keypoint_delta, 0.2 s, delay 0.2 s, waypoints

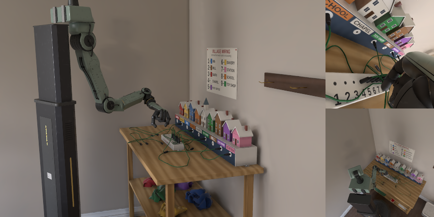R -23 509 2303, -5 91 -40, 82 -19 -54, 38, tips 19 17 139, 20 96 140, 8 52 90, -13 48 80. Base. Camera 613, 0 17 99, 100 2 0

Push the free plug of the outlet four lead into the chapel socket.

R474495453515510605489530563t500500501i500500500m500500500r500500500 B500500500
